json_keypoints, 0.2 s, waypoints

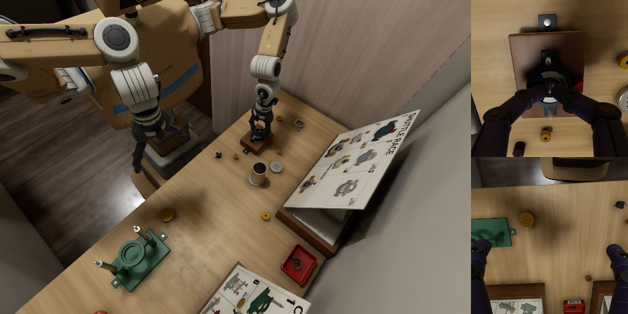R 368 -176 285, 0 0 -100, 0 100 0, 126, tips 0 -74 146, 0 74 147. L 402 220 69, 0 0 -100, 100 10 0, 3, tips 0 10 145, 0 -10 146. Base. Camera 736 -299 832, -35 41 -85, 70 71 6
{"right": {"points": [368.3, -175.7, 405.1, 368.0, -248.8, 285.2, 368.0, -102.7, 285.1], "thumb": [0.0, -74.4, 146.1], "index": [0.0, 73.6, 146.7]}, "left": {"points": [401.7, 220.1, 189.1, 413.2, 221.5, 69.1, 390.2, 219.3, 69.1], "thumb": [0.0, 10.1, 145.1], "index": [0.0, -9.5, 146.2]}, "base": [0.0, 0.0, 0.000]}

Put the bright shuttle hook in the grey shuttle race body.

{"right": {"points": [368.5, -175.7, 405.0, 368.2, -248.9, 285.1, 368.3, -102.8, 284.9]}, "left": {"points": [401.8, 219.8, 188.6, 417.9, 221.6, 68.6, 385.9, 218.5, 68.6], "thumb": [0.0, 14.3, 145.5], "index": [0.0, -14.0, 146.6]}}
